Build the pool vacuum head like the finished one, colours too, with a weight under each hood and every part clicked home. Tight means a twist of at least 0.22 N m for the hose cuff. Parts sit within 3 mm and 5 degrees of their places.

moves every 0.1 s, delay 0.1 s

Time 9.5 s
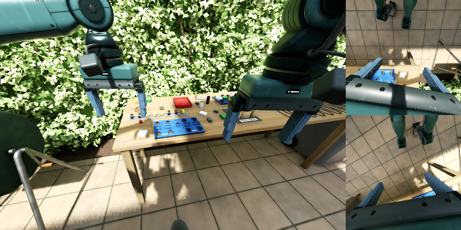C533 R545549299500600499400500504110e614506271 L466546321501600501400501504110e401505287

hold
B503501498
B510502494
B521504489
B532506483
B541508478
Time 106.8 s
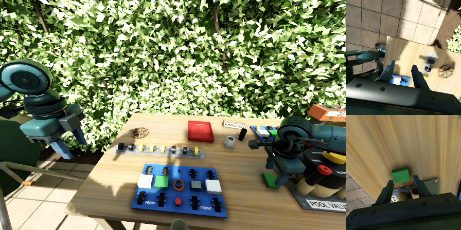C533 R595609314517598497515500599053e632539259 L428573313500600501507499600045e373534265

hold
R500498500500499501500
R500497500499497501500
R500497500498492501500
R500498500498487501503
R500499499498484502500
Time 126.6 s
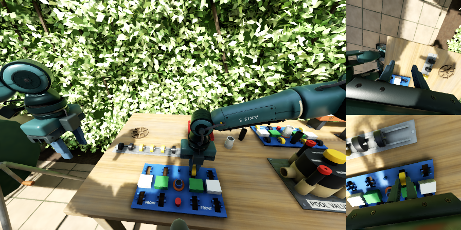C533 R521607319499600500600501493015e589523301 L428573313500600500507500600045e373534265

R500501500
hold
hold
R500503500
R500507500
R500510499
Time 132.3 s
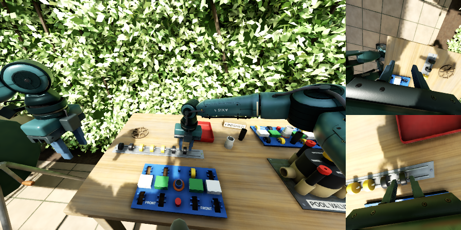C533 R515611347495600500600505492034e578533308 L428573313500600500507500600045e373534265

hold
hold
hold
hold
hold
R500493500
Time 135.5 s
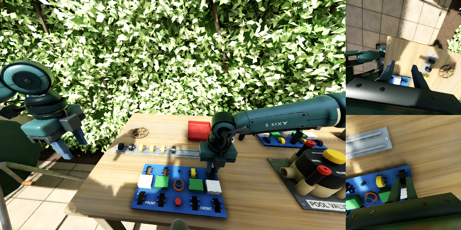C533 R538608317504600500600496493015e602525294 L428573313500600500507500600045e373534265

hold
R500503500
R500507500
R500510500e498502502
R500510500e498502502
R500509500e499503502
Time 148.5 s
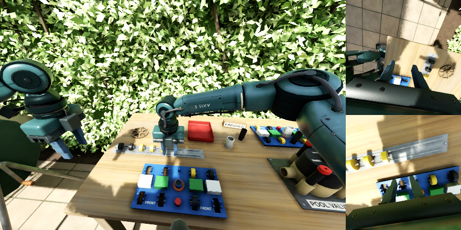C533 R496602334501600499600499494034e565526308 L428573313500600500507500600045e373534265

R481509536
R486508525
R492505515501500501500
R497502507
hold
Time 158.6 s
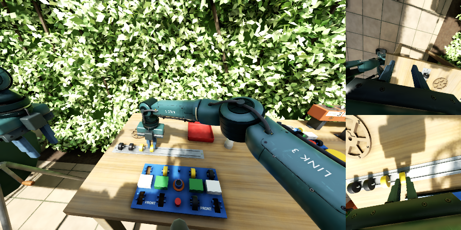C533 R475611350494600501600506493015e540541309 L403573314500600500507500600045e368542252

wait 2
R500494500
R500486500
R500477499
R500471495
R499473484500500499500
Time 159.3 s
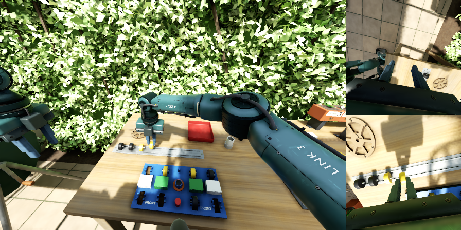C533 R475603349494600501600506493015e541538308 L403573314500600500507500600045e368542252

R499479473e510476498
R499486463499500499500
R499492456499500498500
R498496452
R498499451
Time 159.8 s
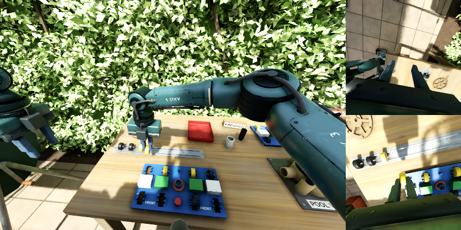C533 R475595331496600501600504493015e546526307 L403573314500600500507500600045e368542252

R498501452499500499500
R498503452499500498500
R498506453499500498500
R498508457
R499510468500500499500
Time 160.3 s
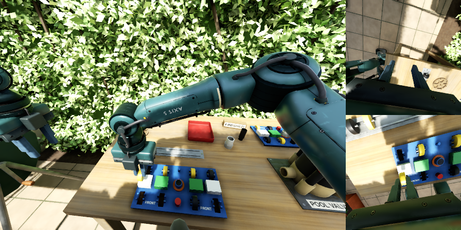C533 R474596305499600500600501493015e547519305 L403573314500600500507500600045e368542253

R499510480
R499509490
R500507497
hold
R500501500
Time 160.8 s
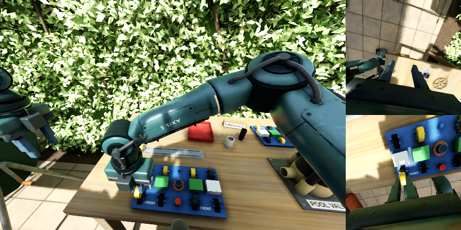C533 R474601297500600500600500492015e544519304 L403573314500600500507500600045e368542252

hold
hold
R500510501
R501519501
R501517501
R500509500
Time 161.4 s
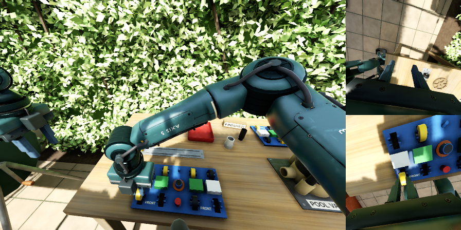C533 R474606297500600500600500492015e544521305 L403573314500600500507500600045e368542252

R500504500
hold
hold
hold
R499503499
R499507499
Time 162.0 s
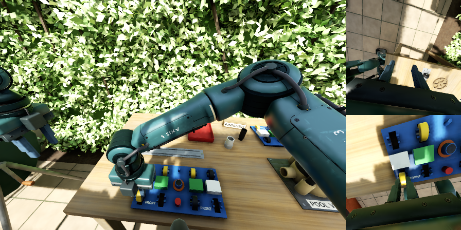C533 R474608297500600500600500492015e543522305 L403573314500600500507500600045e368542252

R500510500
R501511500
R500510500
R500510500
R500513500 L500501501
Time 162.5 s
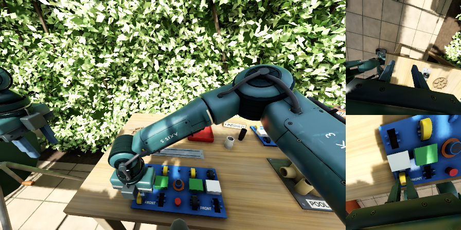C533 R474612297500600501600500492015e542524306 L403572314500600500507500600045e368542253

R500516500
R500517500
R500515500
R500510500
R500505500
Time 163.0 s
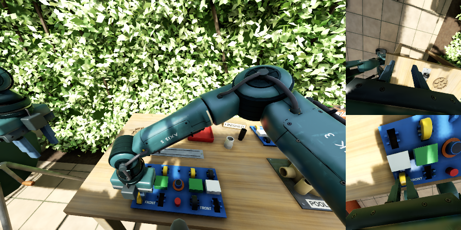C532 R474612297499600501600501492015e542524306 L403573314500600500507500600045e368542253

R500501500
R500498500
R500497500
hold
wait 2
R500499500 L502502502500502500500
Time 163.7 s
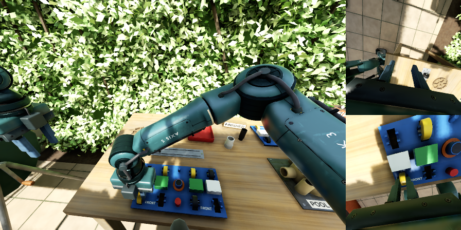C533 R474611297499600500600501492015e542524306 L403572314500600500507500600045e369542253

R500500500500500499511 L505504504500505500489
L510508508500510500500
R500498500 L514511512500514500500
R500495500 L517512514500517500500
R500491500 L518512515500518499500e505493516
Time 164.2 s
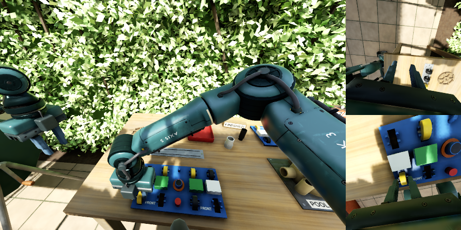C533 R474611297500600500600500492026e542524306 L408576318500600500524500597034e369540257

R502489500 L518513515500518499500e506492517
R505488500 L518513515501518500500e507493518
R516489500 L518513515501518500500
R528490501 L518513515500518500500
R540491502 L519513515500518500500
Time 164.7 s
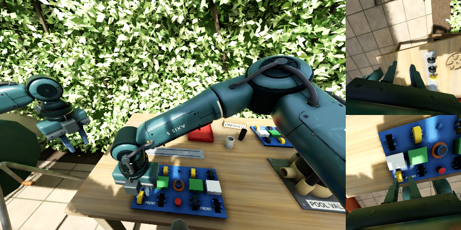C533 R481604297500600500600500492026e550519305 L419584328500600500559500581034e374537269

R547492502 L519513515500517499500
R550493502 L518513515500518499500
R551492502 L518512515500518500500
R552488502e553490485 L518512515501518500500
R551485502e553490480 L518513515501518500500e513498519
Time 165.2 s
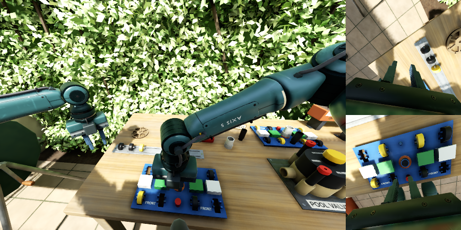C533 R505600299500600500600500492026e571515303 L428590335500600499581500559034e379536278

R550483502e553494476 L518513515500518500500
R550483502e553497472 L518512515500517499500
R551482502e552500467 L518513515500518499500
R550482502e549504464 L518513515501518500500
R550483502e547507461 L518513515500518500500
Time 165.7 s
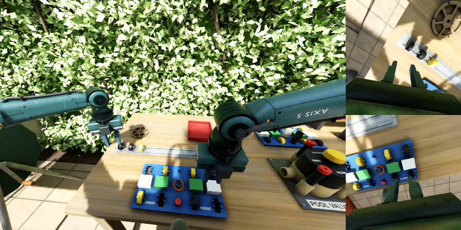C533 R533590300500600500600500492026e601512289 L438597344500600500596500528034e386536288

R550483502e543511459 L518513515500517500500
R550482502e538515458 L517512514500517500500
R551482502e534518457 L516511512500515499500
R551482503e528520459 L511507509501511499500
R550482503499500499500e523521463 L506504505501506500500
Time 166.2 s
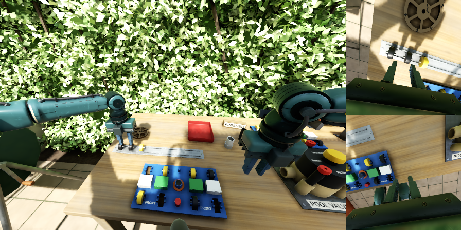C533 R560581301499600501600501492026e624519266 L447604351500600499600500498034e395539298

R548484503e518520467 L502502503
R543486503 L500501501500501500500
R531489502 L500500500
R518492501
R508497501
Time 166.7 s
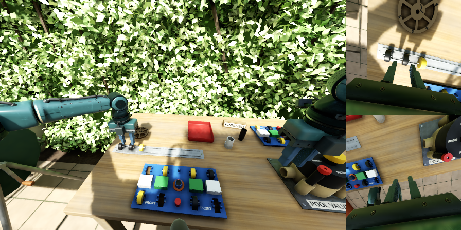C533 R581573302500600500600500493026e633530249 L448605352500600500600500494034e397539299

R502499501500500500500
hold
hold
L502501502500500503500
L504502504501500506500
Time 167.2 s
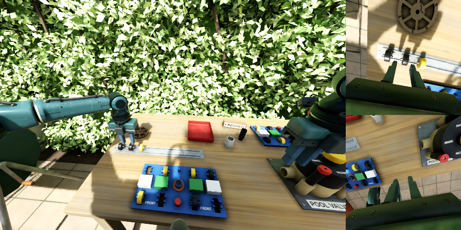C533 R582573303500600500600500493026e634531248 L448604352500600500600500494034e397539299

L504505503
L502508500
R500500500 L500510499
L500509500
L500507500
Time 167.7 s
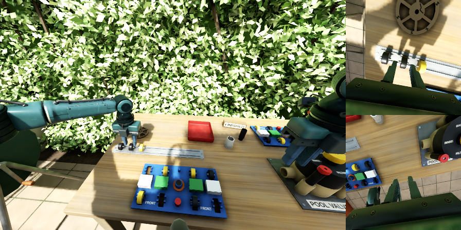C533 R582573303500600500600500493026e634531249 L449608353495600501600505494034e400540301

L500504500
L500502500
hold
hold
L500500500500500500466
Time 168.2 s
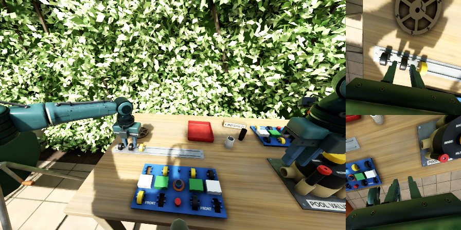C533 R582573303500600500600500493026e634531248 L449610353495600501600505494034e400541301

hold
hold
hold
hold
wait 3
L500492500
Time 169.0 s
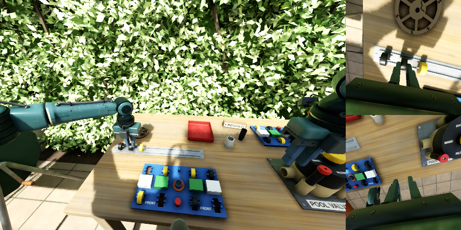C533 R582573303500600500600500493026e634531248 L449610353495600501600505494015e400541301

L500483500
L501476499
L503474497
L510478489e501488499
L519485479499500499500e501489499
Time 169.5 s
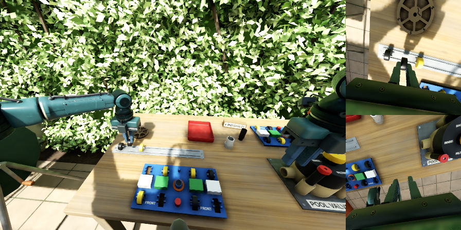C533 R582573303500600500600500493026e634531248 L450599352495600501600505494015e399536300

L528490469e502492500
L533495464499500498500e503495501
L535499461500501497500e506496503
L535502461
L531506466499500498500
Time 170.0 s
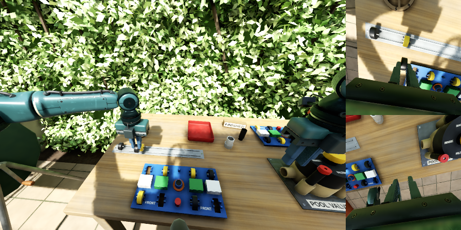C533 R582573303500600500600500493026e634531248 L465596336498600501600503493015e401533301

L525510472499500498500
L515510483
L507507492
L502504498
hold
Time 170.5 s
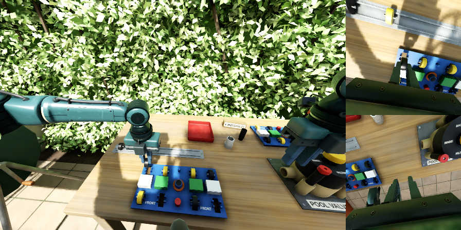C533 R582573303500600500600500493026e634531249 L476600324500600500600500493015e405535304

L500500500
hold
L500501500
L499509500500500498500
L499516500500501497500
L499514500
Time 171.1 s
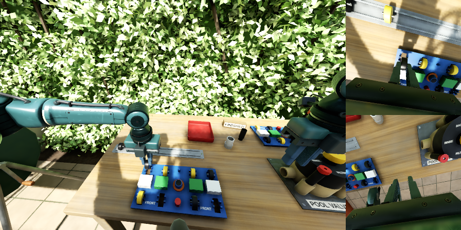C533 R582573303500600500600500493026e634531249 L476603323502600500600498493015e405536304

L500509501
hold
L500501500
L500500500
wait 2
L500503500
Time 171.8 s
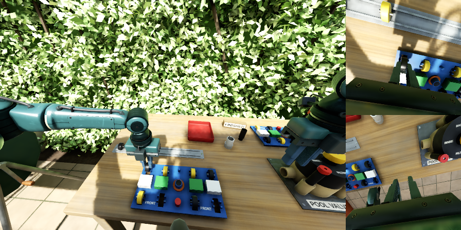C533 R582573303500600500600500493026e634531248 L476606324502600500600498492015e404538304

L500507500
L500510500
L500511500
L500511500e501502501
L500509500
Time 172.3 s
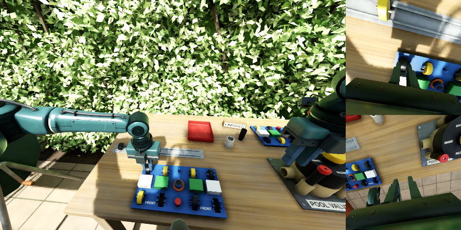C533 R582573303500600500600500493026e634531249 L476611324502600500600498492015e404541304

L500512500
L500514500
L500515500
L500514500
L500510500
L500505500
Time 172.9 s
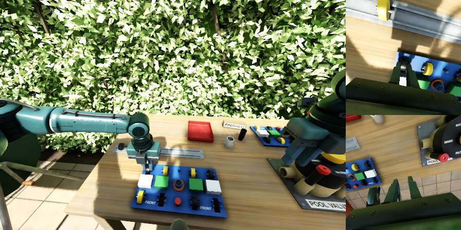C532 R582573303500600500600500493026e634531249 L476611324502600501600498492015e405540305

L500501500
L500497500
hold
hold
hold
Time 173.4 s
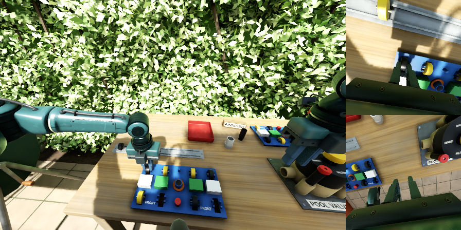C533 R582573303500600500600500493026e634531248 L476610323502600501600498492015e404540304

L500497500
R501500500
R505500499 L500498500
R512501499 L500499500499500499511
R524501499
R536500498
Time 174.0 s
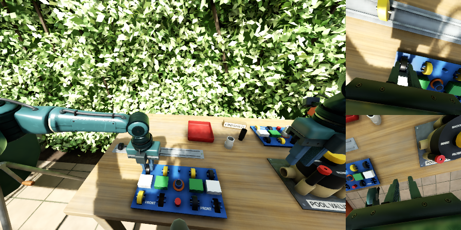C533 R586573302500600500600500493026e634532247 L476610324503600500600497492024e404540304

R541500497 L500497500
R539501498 L500493500
R528501498 L499490502
R516500499 L497490506500500501508
R507500500 L492491516500499501500
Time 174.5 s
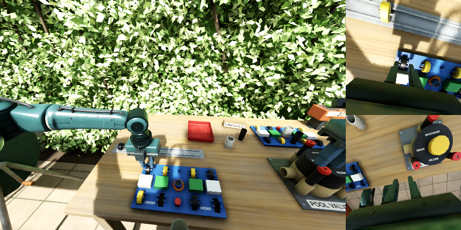C533 R604573302499600500600501493026e636542238 L476607324503600500600497492026e404539304

R502500500 L487491527
L482494537e499498499
L480498542500499501500e502498501
L480502541
L482503536
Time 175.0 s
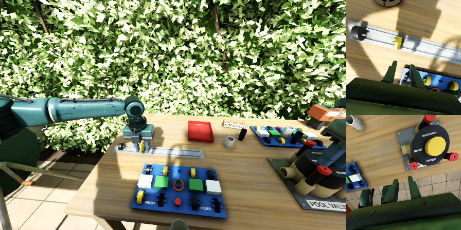C533 R606573302500600500600500493026e637543237 L467604342501600500600499494034e403538303

L487503526501500501500
L493502516
L497501508
L499500502
hold
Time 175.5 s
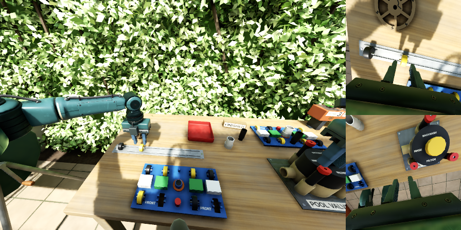C533 R606573302500600500600500493026e637543237 L462605352500600500600500494034e405539305

hold
L501505500500500503500
L502509500500500506500
L502510500500500505500
L500509500
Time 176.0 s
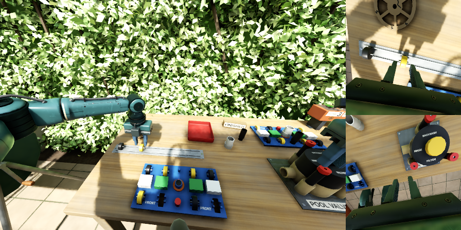C533 R606573302500600500600500493026e636543237 L463607352495600500600505494034e407540306

L500507500
L500504500
hold
hold
L500500500500500500466
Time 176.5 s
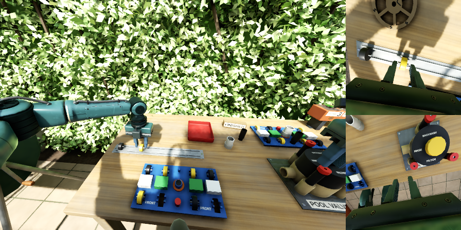C533 R606573302500600500600500493026e637543237 L463609352494600500600506494034e408541307

hold
hold
hold
hold
hold
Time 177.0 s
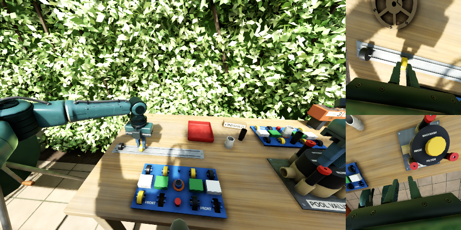C533 R606573302500600500600500493026e637543237 L463610352494600500600506494015e408541307

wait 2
L500495500
L500488499
L502478498e499488498
L506472496e501483498
L515475488
L525481480500500499500
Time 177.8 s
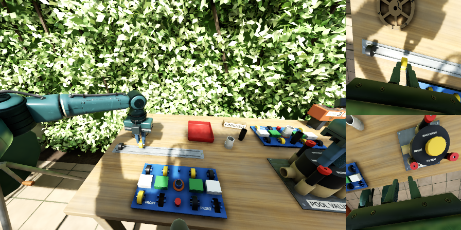C533 R606573302500600500600500493026e637543237 L464601351494600500600506494015e408536306

L533487474
L537491471
L539494469499501499500e520491507
L539495469
L540496469500500499500
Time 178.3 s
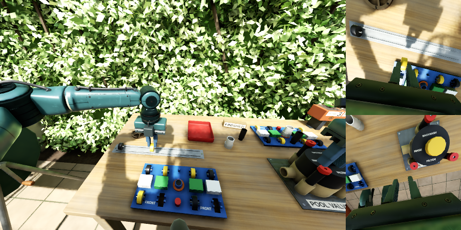C533 R606573302500600500600500493026e636543237 L482594337496600500600504493015e415531309

L540497469
L539498469500500499500
L539499468e531496506
L539501468499500498500e534497505
L539503470e535499504
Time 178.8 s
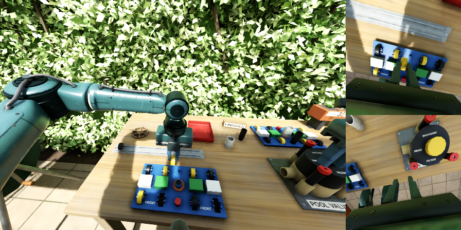C533 R606573302500600500600500493026e637543237 L503593320497600500600503493015e431529313

L539504469e538499502
L540505468500501499500e540500500
L539506468e541501498
L537507470500500498500
L533509474
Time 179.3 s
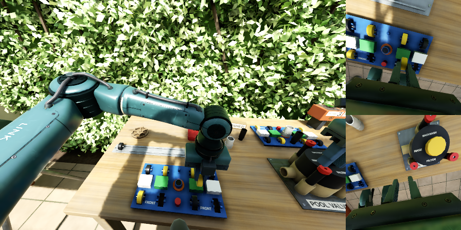C533 R606573302500600500600500493026e636543237 L525595303498600500600502492015e453529313

L526511479
L516509488
L506505496
L502502499
hold
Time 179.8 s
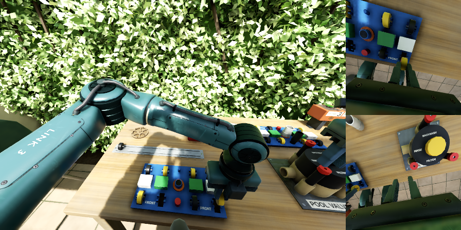C533 R606573302500600500600500493026e636543237 L537600294500600500600500493015e465532312

L500500500
hold
L499502500
L498510500500501498500
L498518500500501497500
L499516500500500498500
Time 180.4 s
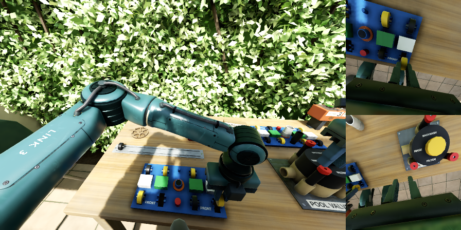C533 R606573302500600500600500493026e636543237 L536602294501600500600499492015e465533312

L499510500
hold
L500501500
hold
hold
L500503499
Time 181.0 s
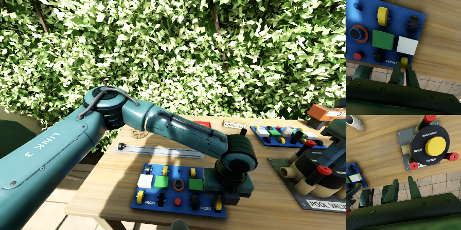C533 R606573302500600500600500493026e637543237 L536607294503600500600497492015e464536313

L501507499e503499499
L501510500e502503500
L500510500e502504500
L500510500
L500509500
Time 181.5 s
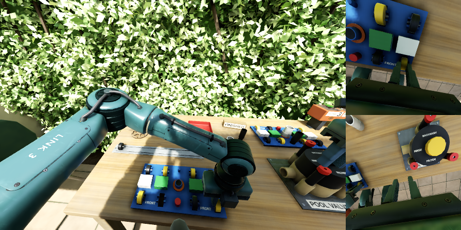C533 R606573302500600500600500493026e637543237 L536611294503600500600497492015e465537313

L500513500
L500516500
hold
L500515500
L500510500
L500505500
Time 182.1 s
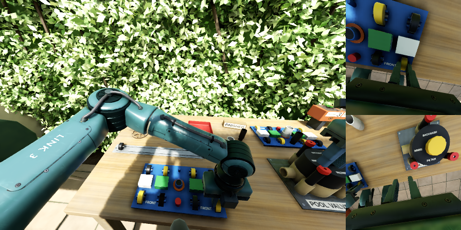C533 R606573302500600500600500493026e637543237 L537611294503600500600497492015e466537313

L500501500
L500498500
L500497500
hold
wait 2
L500499500
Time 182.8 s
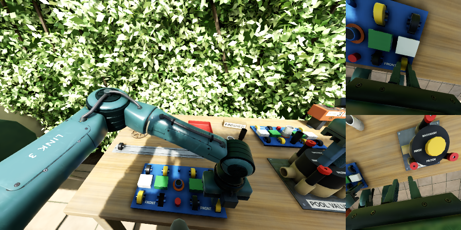C533 R606573302500600500600500493026e636543237 L536610294503600500600497492015e465537313

L500500500500500500511
hold
hold
hold
L499500500
L500496500
